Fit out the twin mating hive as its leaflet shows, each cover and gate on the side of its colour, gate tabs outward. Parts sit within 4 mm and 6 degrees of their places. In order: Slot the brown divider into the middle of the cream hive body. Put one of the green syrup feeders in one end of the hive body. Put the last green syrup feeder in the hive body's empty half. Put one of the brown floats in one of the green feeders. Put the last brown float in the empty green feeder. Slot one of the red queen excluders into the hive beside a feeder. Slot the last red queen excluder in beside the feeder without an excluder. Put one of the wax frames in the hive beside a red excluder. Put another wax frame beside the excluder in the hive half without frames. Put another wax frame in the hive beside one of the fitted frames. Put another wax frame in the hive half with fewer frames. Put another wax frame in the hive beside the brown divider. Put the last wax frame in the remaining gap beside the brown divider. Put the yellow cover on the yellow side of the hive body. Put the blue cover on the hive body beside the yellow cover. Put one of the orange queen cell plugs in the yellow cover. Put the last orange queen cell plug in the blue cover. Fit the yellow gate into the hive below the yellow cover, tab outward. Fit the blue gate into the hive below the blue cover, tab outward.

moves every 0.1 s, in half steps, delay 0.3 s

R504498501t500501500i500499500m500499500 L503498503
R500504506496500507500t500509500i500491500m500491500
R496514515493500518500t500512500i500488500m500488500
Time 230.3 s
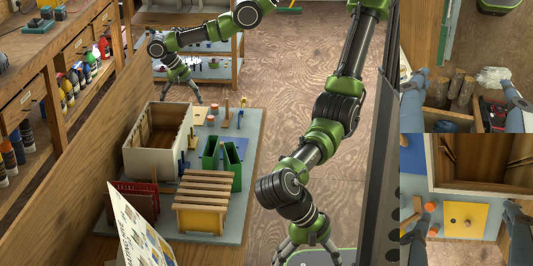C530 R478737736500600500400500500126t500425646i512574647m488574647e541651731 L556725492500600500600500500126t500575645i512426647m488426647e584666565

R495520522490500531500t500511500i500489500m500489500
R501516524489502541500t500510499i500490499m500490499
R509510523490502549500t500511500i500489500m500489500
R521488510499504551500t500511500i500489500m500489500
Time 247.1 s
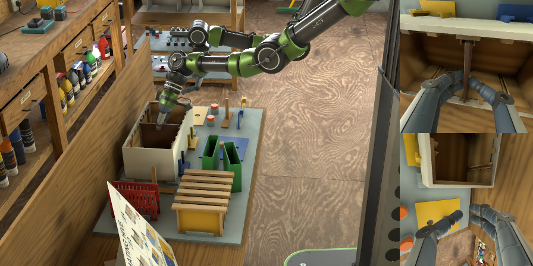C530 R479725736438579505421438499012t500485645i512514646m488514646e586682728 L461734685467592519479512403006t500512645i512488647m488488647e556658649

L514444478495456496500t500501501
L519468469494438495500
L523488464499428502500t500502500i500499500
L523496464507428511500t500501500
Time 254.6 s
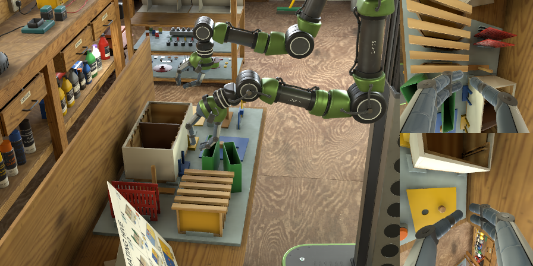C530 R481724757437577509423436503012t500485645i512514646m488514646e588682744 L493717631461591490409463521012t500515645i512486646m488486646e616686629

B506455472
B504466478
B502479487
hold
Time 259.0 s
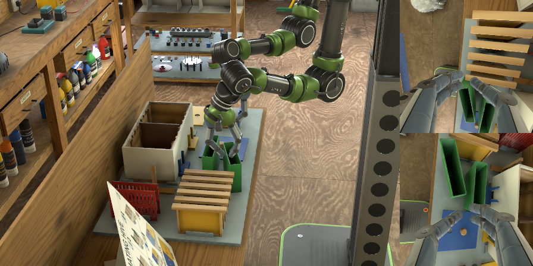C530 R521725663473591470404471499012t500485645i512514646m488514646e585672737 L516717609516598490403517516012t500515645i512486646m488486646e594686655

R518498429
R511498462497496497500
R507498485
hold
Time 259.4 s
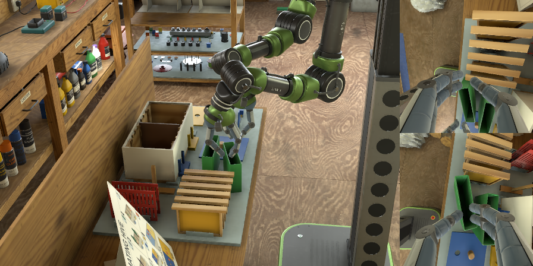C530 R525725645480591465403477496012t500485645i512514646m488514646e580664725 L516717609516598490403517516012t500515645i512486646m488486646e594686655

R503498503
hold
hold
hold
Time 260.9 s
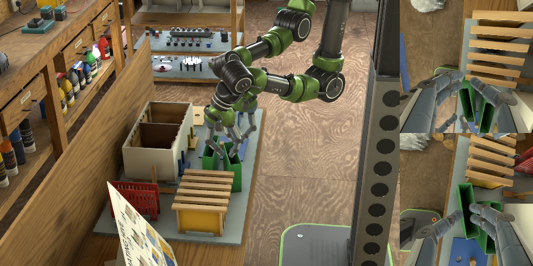C530 R526728643480591465403477496012t500485645i512514646m488514646e579662724 L516717609516598490403517516012t500515645i512486646m488486646e594686655

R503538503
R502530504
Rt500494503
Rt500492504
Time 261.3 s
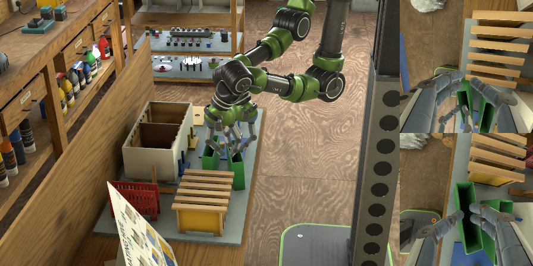C530 R526735643480591464403478497007t500489643i512514646m488514646e578661723 L516717609516598490403517516012t500515645i512486646m488486646e594686655

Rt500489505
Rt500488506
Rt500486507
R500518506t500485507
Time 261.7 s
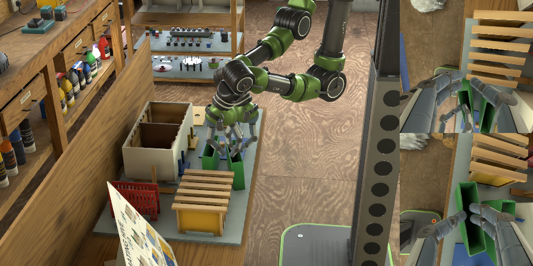C530 R526735643480591464403478497005t500492641i512514646m488514646e578661723 L517717609516598490403517516012t500515645i512486646m488486646e594686655

R500508506t500484507
R500492506502502501500t500484507
R501476508502506501500
R507464514502508501500
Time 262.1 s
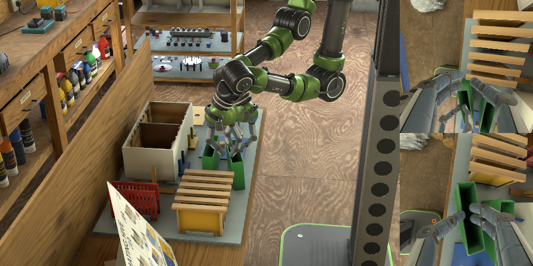C530 R527735643480591464403478497011t500485645i512514646m488514646e578661723 L516717609516598490403517516012t500515645i512486646m488486646e594686655

R511460515500508503500
R512466513500506503500t500507497
R511480509t500510496
hold
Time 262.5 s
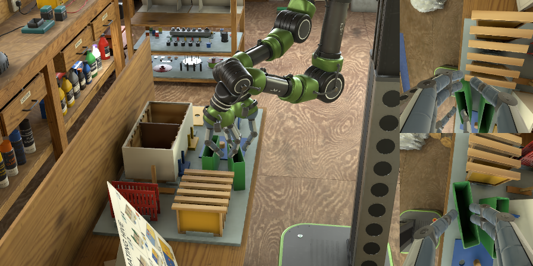C530 R526730645479591466403477500022t500474650i512514646m488514646e581665726 L515717609516598490403517516012t500515645i512486646m488486646e594686655

hold
Rt500502499
hold
R506504502
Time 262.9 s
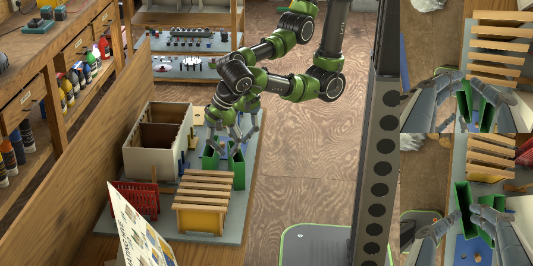C530 R527728646478591466403477502013t500484646i512514646m488514646e582666727 L516717609516598490403517516012t500515645i512486646m488486646e594686655

R510516503500498500500
R514532502500496500500
R514544502
R510548501497496500500
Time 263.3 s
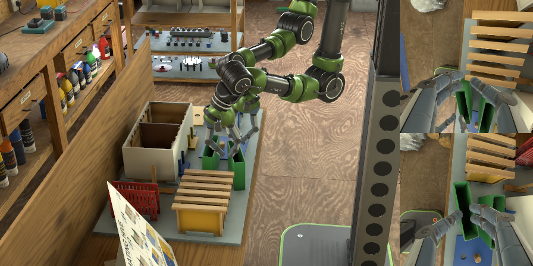C530 R528729646478591466403477501012t500484645i512514646m488514646e583666727 L516717609516598490403517516012t500515645i512486646m488486646e594686655

R506540502
R503526503
R503512503500500500500
hold
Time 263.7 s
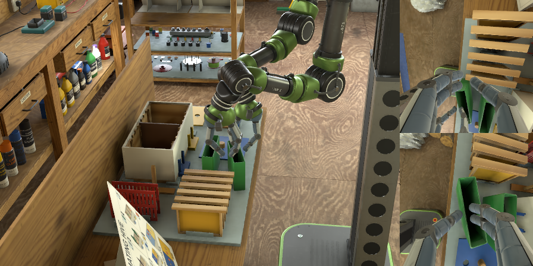C530 R529737646479591465403477499012t500484645i512514646m488514646e583666727 L516717609516598490403517516012t500515645i512486646m488486646e594686655

hold
hold
Rt500505500i500496500m500496500
hold
R503500503t500505500i500496500m500496500
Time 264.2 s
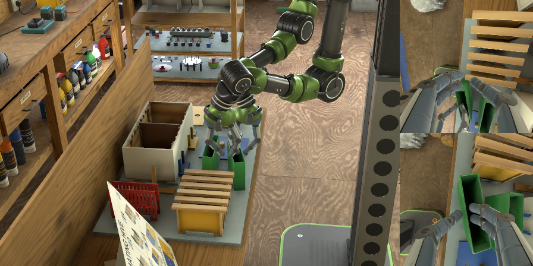C530 R529739646479591465403477499012t500484645i512514646m488514646e582666727 L516717609516598490403517516012t500515645i512486646m488486646e594686655

Rt500505500i500495500m500495500
Rt500505500
R503494503t500499500i500495500m500495500
R503476503t500504498i500497499m500497499
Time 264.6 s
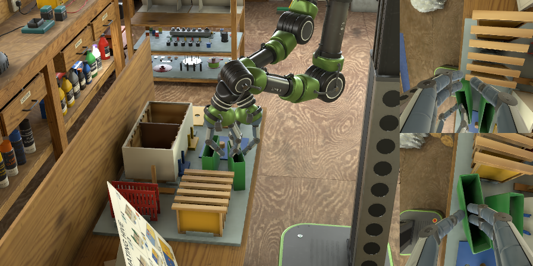C530 R529739646479591465403477499002t500490645i512509646m488509646e582666727 L516717609516598490403517516012t500515645i512486646m488486646e594686655

R503452500t500512494i500491496m500491496
R503416500t500521489i500487493m500487493
R502390501t500521488i500484491m500486492 L502498504
R499372507500504500500t500520489i500484492m500485492 L496500520
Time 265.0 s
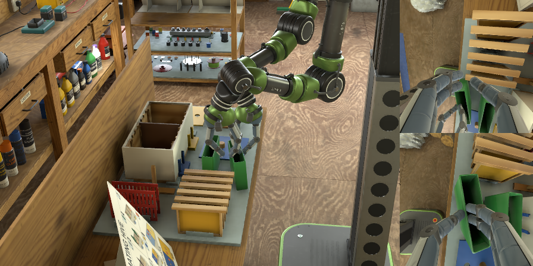C530 R529735646479591465403477499000t500491645i512508647m488507647e583667727 L516717609516598490403517516012t500515645i512486646m488486646e594686655

R490372518500510500500 L489504541
R471390541500528497500t500519490 L481508568
R450414565498546496500 L475512589
R433444585497562495500 L469516605
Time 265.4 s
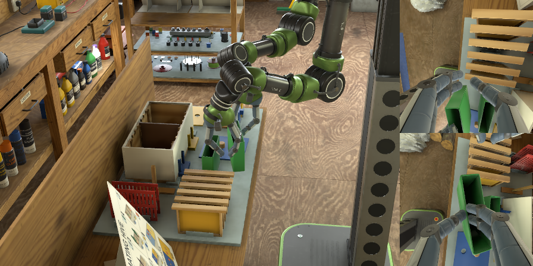C530 R529715647478591465403477502000t500493644i512507646m488507646e584668729 L515717612516598490403517516012t500515645i512486646m488486646e595686656

R426466597495568493500 L465516612
R419478602495572493500 L465516615
R419482602494574495500 L467516613
R419482602494574498500 L468516609
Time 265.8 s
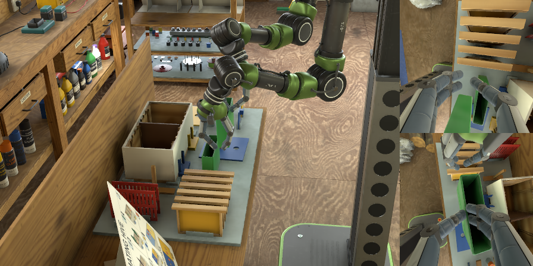C530 R517703660471592473408481534000t500493644i512507646m488507646e582670735 L509720628516598490403518515012t500515645i512486646m488486646e596686658

R420482600494574498500 L471514602
R422482602494574498500 L477510583
R419480602491574498500 L484508562
R419480602492574501500 L490504536
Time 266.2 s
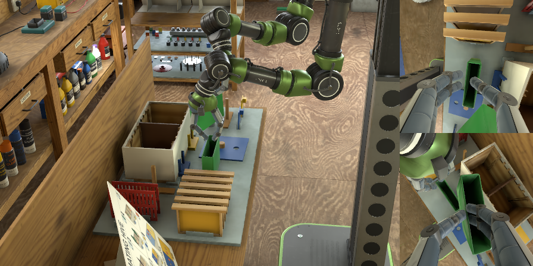C530 R502700678464592484432485571000t500493644i512507646m488507646e581672743 L503723648516598490403518515012t500515645i512486646m488486646e594686660

R419480602492574501500
R419480602493574502500 L502498504
R419480602492574504500
R422486599493572505500
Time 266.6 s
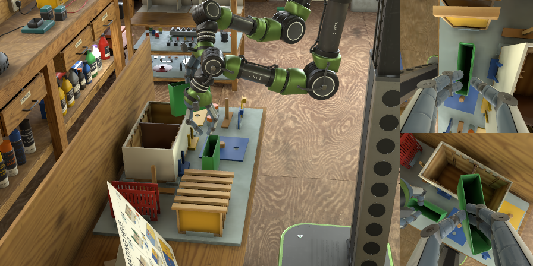C530 R487697696461592497470490595000t500493644i512507646m488507646e578672749 L500725656516598490403518515012t500515645i512486646m488486646e593686660

R428496591493566505500
R450516565496546505500
R473530538497526503500
R494528513500510503500
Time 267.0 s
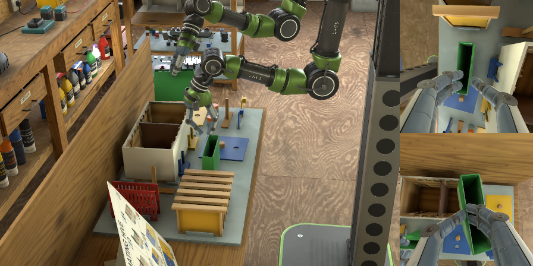C530 R472695713462592510514495599000t500493644i512507646m488507646e574671752 L500725656516598490403517515012t500515645i512486646m488486646e593686660

hold
R503502500
hold
hold
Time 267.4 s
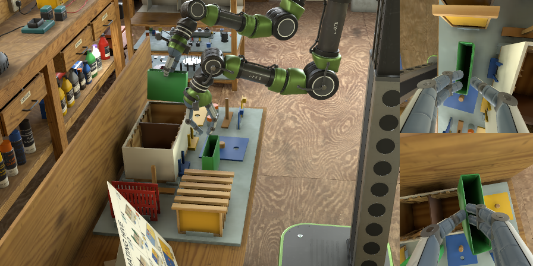C530 R468700718462592514526496596000t500493644i512507646m488507646e574671753 L500725656516598490403517516012t500515645i512486646m488486646e593686660

hold
hold
L502498504
Rt500518491i500483492
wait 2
